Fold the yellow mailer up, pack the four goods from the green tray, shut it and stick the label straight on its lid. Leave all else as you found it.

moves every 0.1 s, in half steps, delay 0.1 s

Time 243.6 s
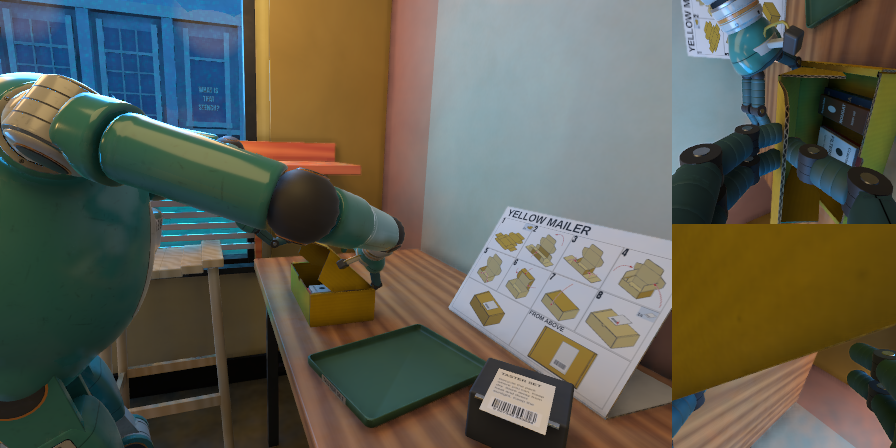C511 R511571477484556582452424543103t500438645i512557647m488557647e485516368 L475545461583548529455588482000t500507644i512493645m488493646e420503517

Rt500505501 L510508503500500500500
Rt500505501
Rt500505501 Lt500475485i500518492m500521490
Rt500505501 Lt500477487i500517493m500519491
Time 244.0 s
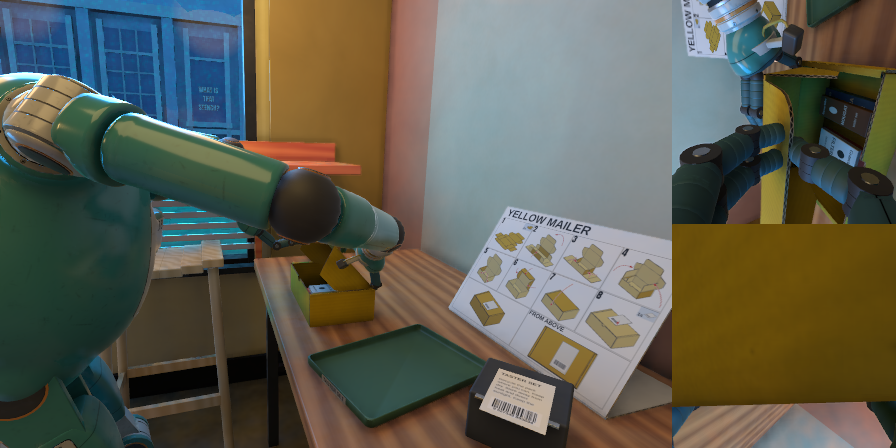C511 R510571477484556581452424543101t500439645i512557647m488557647e485515368 L476546461583547529456588483000t500509645i512493645m488493646e420504517

Rt500506501 Lt500481490i500513495m500516493
L508508503t500484492i500511496m500514495
L510514503t500486493i500510496m500512495
L510520503500500500500t500487494i500508497m500511496
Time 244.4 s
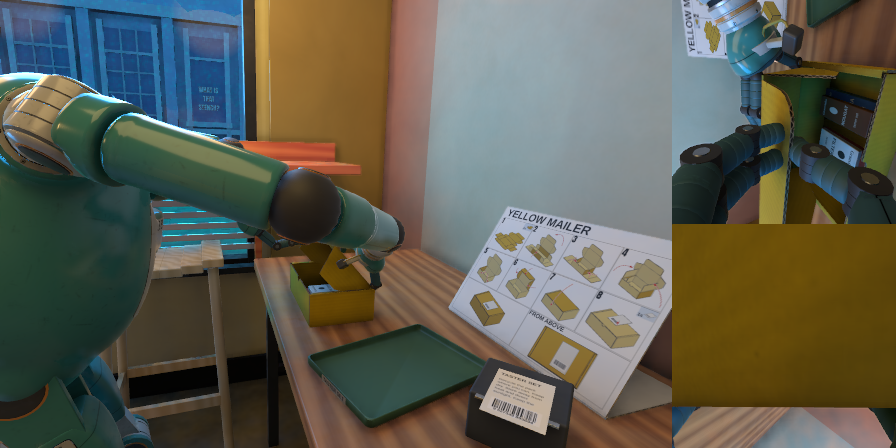C511 R510571477484556581452424543100t500440645i512557647m488557647e485515367 L476547461583547529456588483000t500510646i512493645m488493646e420504517

Rt500505502 L510522503502500498500t500487494i500507498m500510497
L510522503502500498500t500487494i500506498m500509497
Lt500487494m500508498
L508512503t500487494i500507498m500510497
